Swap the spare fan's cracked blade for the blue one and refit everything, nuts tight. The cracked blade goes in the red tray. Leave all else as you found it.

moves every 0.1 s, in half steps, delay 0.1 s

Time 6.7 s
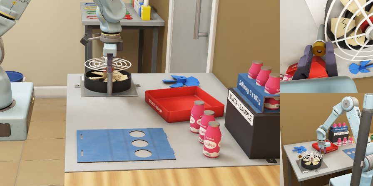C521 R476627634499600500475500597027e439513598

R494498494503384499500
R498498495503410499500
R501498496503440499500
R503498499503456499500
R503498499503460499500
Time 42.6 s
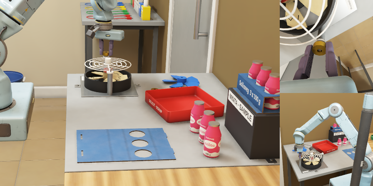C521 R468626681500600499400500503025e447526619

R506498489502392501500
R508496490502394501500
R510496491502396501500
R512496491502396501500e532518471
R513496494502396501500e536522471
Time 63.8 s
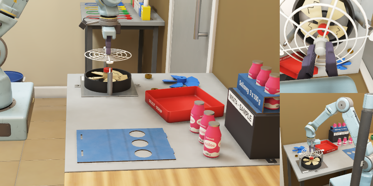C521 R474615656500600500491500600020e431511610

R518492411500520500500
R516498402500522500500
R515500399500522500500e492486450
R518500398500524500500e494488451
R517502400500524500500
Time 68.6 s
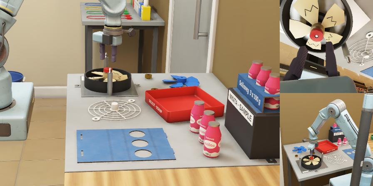C521 R478626652500600499580500440040e423518632

hold
R500500500
R500500500
R500504500
R503516499502498501500e514504497
R504528501e521510501
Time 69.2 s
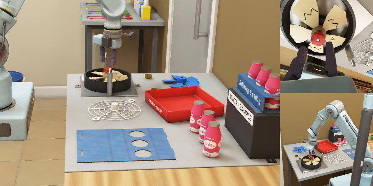C521 R478628653500600500579500438040e425519633

R502530501500498500500
R499526502
R497518501
R497512503
hold
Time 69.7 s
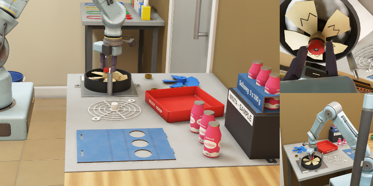C521 R478635653500600500579500439040e428522635

hold
R500500500
hold
R500500500500500500474
hold
hold
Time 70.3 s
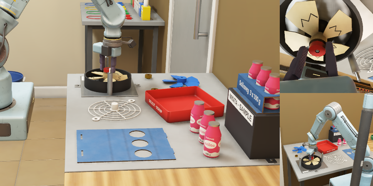C521 R478635653500600500580500439035e428522635

hold
hold
hold
R503500499500490500500
R504500506500448500500
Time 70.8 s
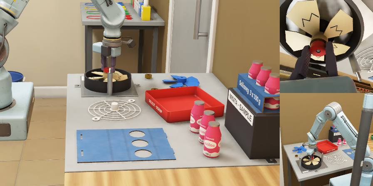C521 R477635654500600500580500439031e428522635

R505500510501404498500
R504500512503386499500
R502500513502384501500
R498500512500384500500
R496500511500386500500
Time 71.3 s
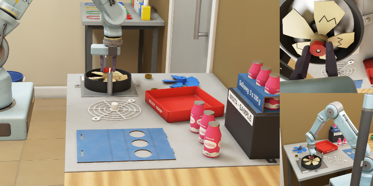C521 R478635657500600500596500527031e434521628

R492498510500384500500
R491498507500384500500e527500467
R490498505500386500500
R489498502502384501500
R490498498502384501500
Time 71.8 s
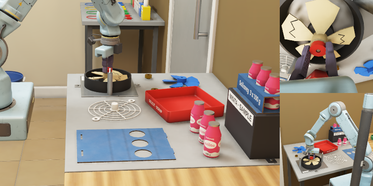C521 R475635659500600500521500598031e440521620

R491498497501392498500
R495498496501418498500
R499498497503448499500
R501498496503458499500
R501498496503462499500
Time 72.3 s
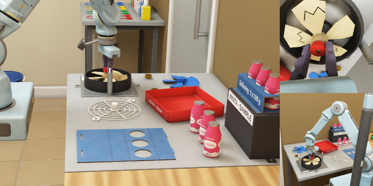C521 R472635659500600500448500585031e444521615

R501498496503462499500
R501498496502454501500
R498498493502426501500
R498498489503400499500
R500498487503386499500
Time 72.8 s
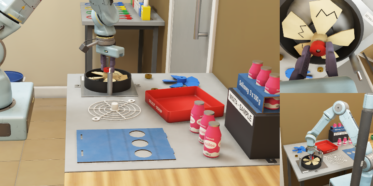C521 R471635658500600500416500555031e446522612

R503498486502386501500
R507498488500388500500
R509498488500390500500e530514458
R510498489502392501500
R512498491502394501500
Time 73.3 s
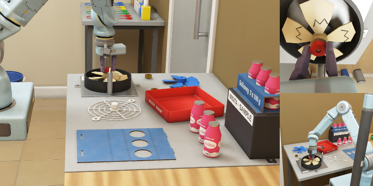C521 R471635653500600500417500444031e454525600

R513496494500398500500e531522462
R514496497500398500500e531524462
R511496498502422501500
R506496500502464501500
hold
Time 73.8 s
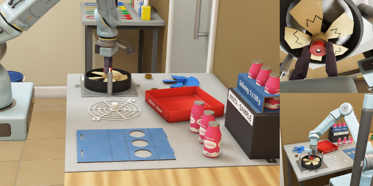C521 R473635652500600500486500401031e460530593

hold
R499496496501508498510
R496498492500520500509
R489500496502552501500e465470532
R486502503502586501500e451462553
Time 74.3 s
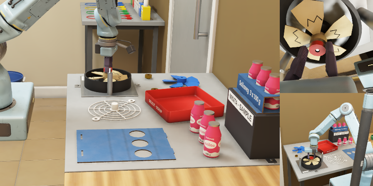C521 R473635651500600500481500402041e460529593

R483498511500604500500
R488500510499610502500
R490500516500612500500
R491500518500610500500
R495500519500612500500
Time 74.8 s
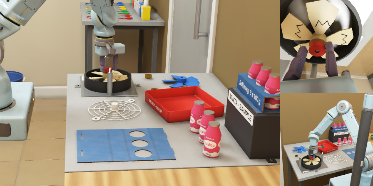C521 R470635654500600500410500457040e449522605

R500500519498612499500
R504500518497616501500
R508500518500616500500
R512500515500612500500
R512500513500612500500
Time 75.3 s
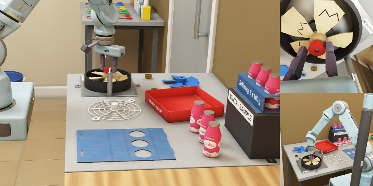C521 R471635659500600500426500568040e441520618

R516500508500612500500
R518500504500612500500
R519500500499614502500
R518502496499612502500
R517500493500614500500
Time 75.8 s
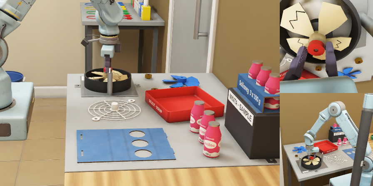C521 R476635660500600500525500597040e436521626

R514500490500612500500
R514500486500612500500
R511502483497612501500
R504502482499614502500
R502500482500614500500e479502522
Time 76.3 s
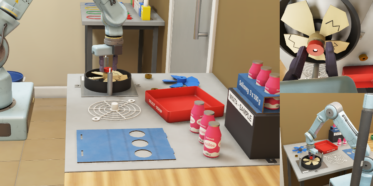C521 R479635657500600500594500534040e431522632

R496500482500614500500e475502523
R491500484500612500500e471504528
R493500491498578499500e477504522
R497500497500532500500e491502507
R501500498500506500500
